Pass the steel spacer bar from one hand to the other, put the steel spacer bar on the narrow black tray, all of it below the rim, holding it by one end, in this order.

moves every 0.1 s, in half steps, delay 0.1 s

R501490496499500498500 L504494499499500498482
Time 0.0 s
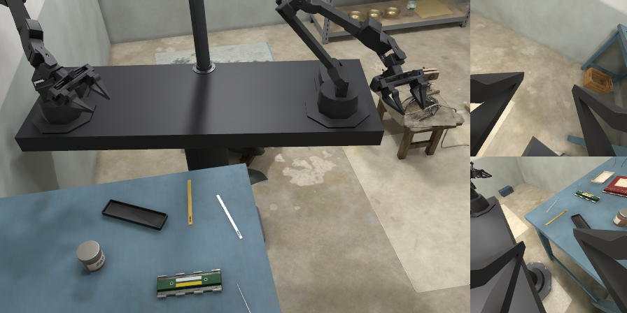C545 R397668468576554464460495409066 L618685475534552421409495458066

R505492489498498499500 L497492482
R510496478497494503500 L483492456498502499500
R520502456494488507500 L463492423498506499500
R532506430492480512500 L438492402496508499500
R539512409491472516500 L420494393496508499500
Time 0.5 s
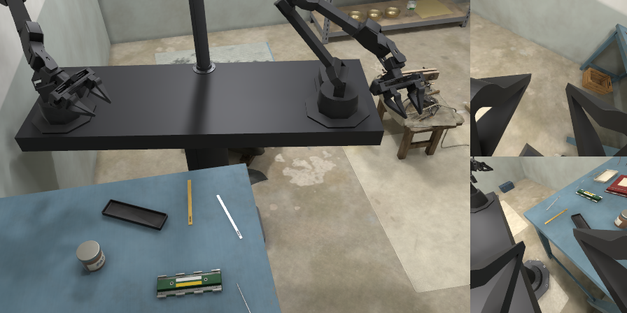C545 R400670464575558468466492406066 L613685466531551420408494460048

R543516398491468518500 L407496393496508501500
R543520398490466520500 L396502403499506502500
R542522402488464520500 L387508415505504505500
R535516418489468518500 L378504423507502506500
R528508437490474514500 L373498428509502505500
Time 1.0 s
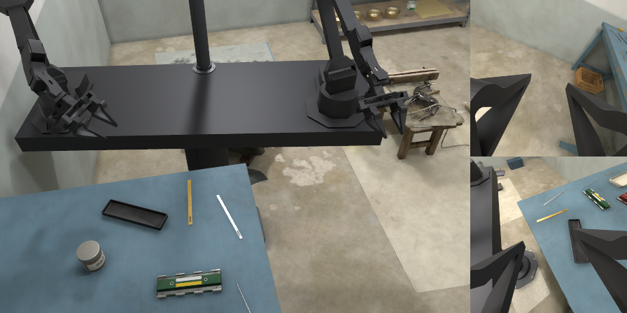C545 R408677446572567482491484402066 L591687447525553419406492466048

R518500457493482509500 L369502435513502506500
L367504441513502504500
L365506446513500504500
R503486488 L362506452513500504500
R503484490 L358508457513498506500
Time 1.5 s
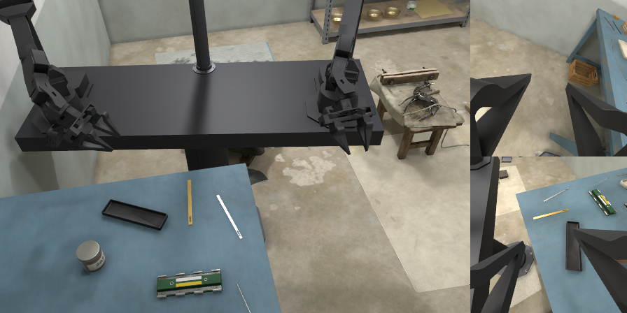C545 R410679442570570487499483402066 L565690437522563425406494467048

L355508462513498506500
L352510465513498506500
L351510469513498506500
L350510473513498506500
L351512476513496504500
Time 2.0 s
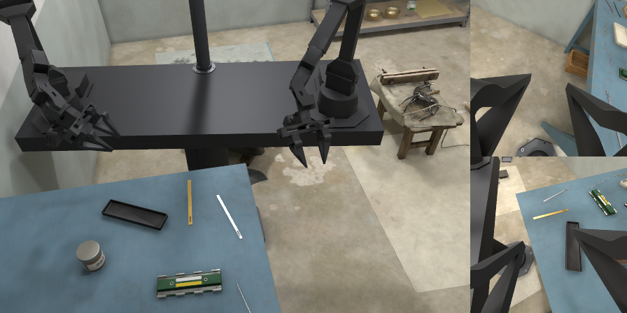C545 R410679441570570487499482402066 L536694431521571433406495465048

L351516478513496504500
L352518480513496504500
L353520484515496506500
L354520489515496506500
L353522493517496507500
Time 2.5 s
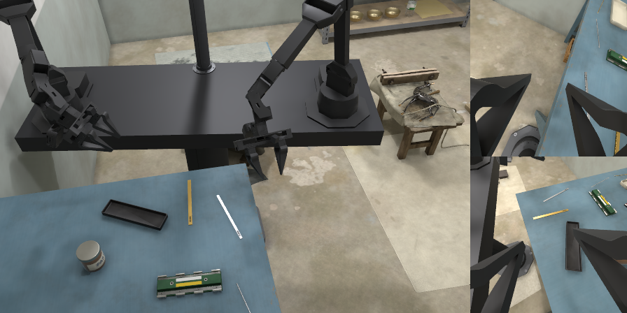C545 R410679441570570487499482402066 L508700427522578442407498462048

L350524494517496507500
L354530495519496507500
L362536495519494505500
L388536494517496505500
L422530495511496505500
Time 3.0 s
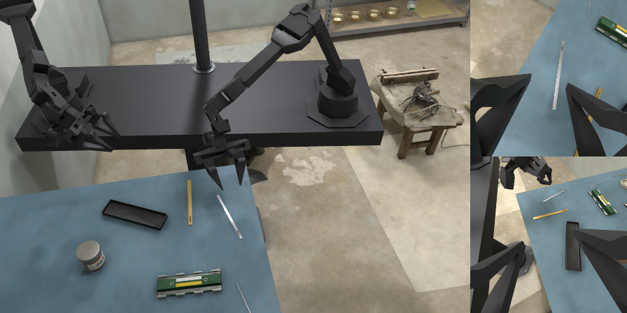C545 R410679441570570487499482402066 L482708427522586454409501460048

L454518496507498506500
L474504495
L485494494
hold
hold
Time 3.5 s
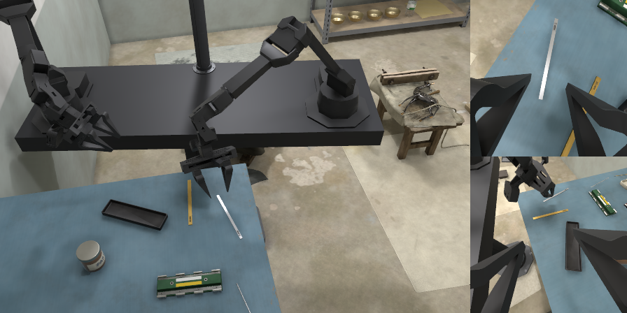C545 R410678441570570487499482402066 L477713427521588458409502459048

L493488494498500501471
L497498497497498503500
L501510502497496503500
L505528505496494505500
L508544508
L506550508497498503500
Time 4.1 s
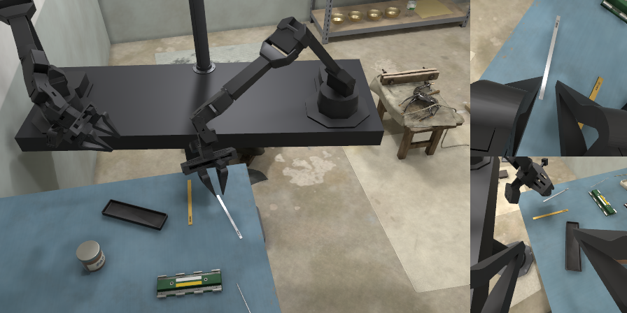C545 R410678441570570487499482402066 L477715427521588458410501456019

L504546507
L501532504
L499520504
L499522504
hold
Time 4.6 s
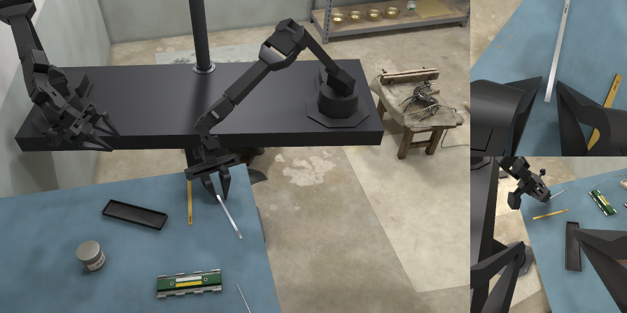C545 R410678441570570487499482402066 L479722428521587456410499456021

hold
L499522504501498502479
hold
hold
hold
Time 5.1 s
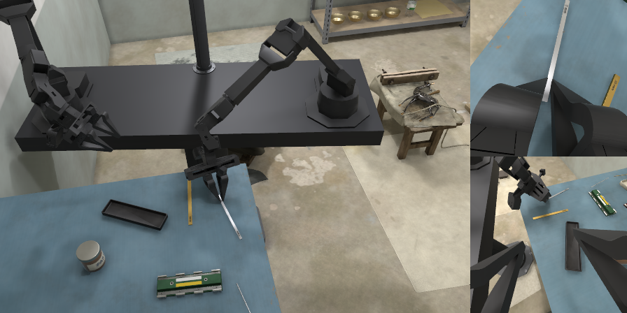C545 R409678441570570487499482402066 L478722428520587455410498456006

hold
hold
R506488487494498498482 L498486508504502501500
R507488481494494500500 L495450509501510502500
R512492470493488504500 L489424509502530499500
R516494463492482508500 L481402509499550498500
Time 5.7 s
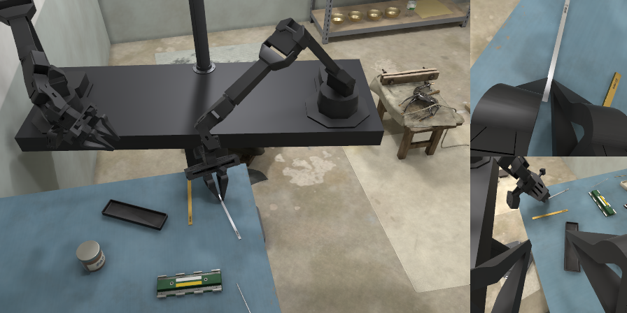C545 R410679440570571488502481402048 L479721429519588456408501461006

R518498457491478510500 L469396506497564497500
R518500457491476510500 L462408508495570496500
R519502460491476510500 L458422509495572496500
R518502464491476510500 L454428510495572496500
R522504467491476510500 L449432513495572496500
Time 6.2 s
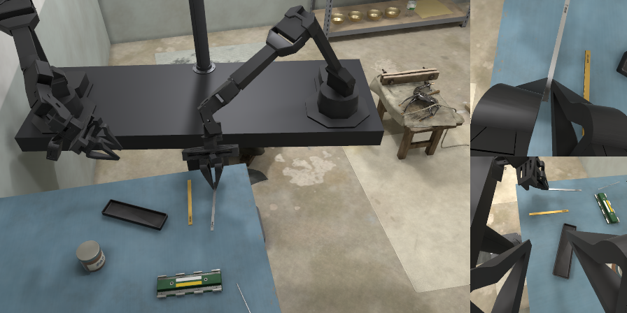C545 R413682433565576496519479404048 L473710430504587452401509509006

R523506469491474510500 L446434514492572498500
R524508473491474510500 L441436519492572498500
R523508477491474510500 L434438521492570498500
R522510481491474510500 L427440524492570500500
R521512483491474510500 L415438522489570501500
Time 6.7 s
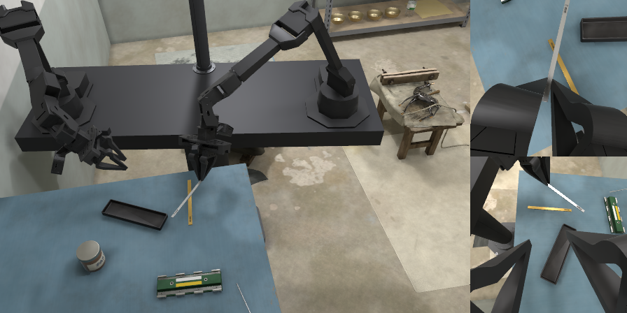C545 R416686429559580503535478409048 L465706434489588453416517552006

R519514484491478510500 L409436523489568503500
R516516486492482508500 L410442525489562503500
R515510490493488504500 L423456522493548504500
R513504491 L442472515495532505500
L461478508496518505500
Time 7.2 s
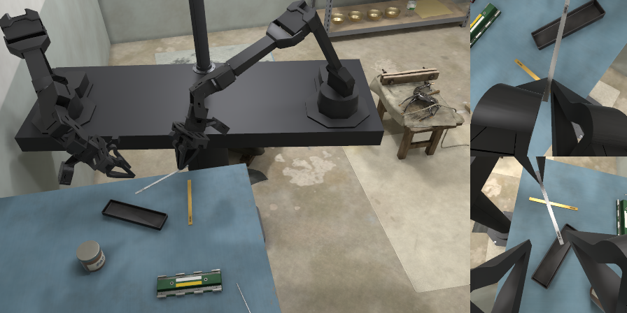C545 R419692427553584508548478415048 L450700439471586458448523583006

L473478501
R507486491494498498500
hold
hold
hold
R507498491495498495482
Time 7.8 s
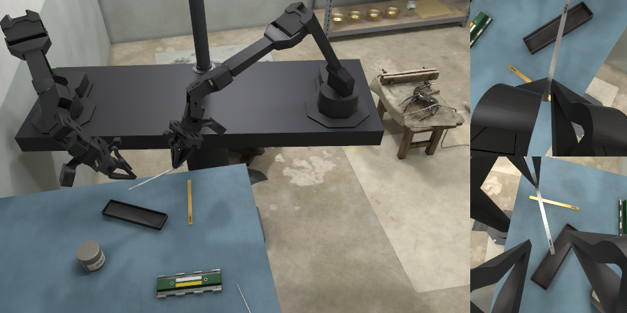C545 R419693427552585508548478415048 L448700440470586459451523584006

R505514489496496493500
R504532487
R499542487498500493500
R499538489
R500528492
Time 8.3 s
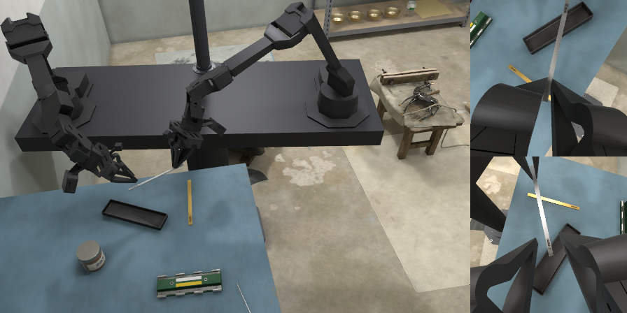C545 R420697426554584508550476417030 L448700440470586459451523584006

R502514494
R503504497499500498500
hold
hold
hold
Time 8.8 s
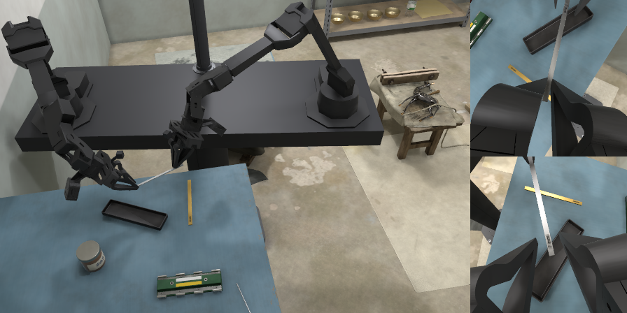C545 R419702425555583508550475417030 L448700440470586459451523584006

R501492498499500498470
hold
hold
hold
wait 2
L488478499496502505540
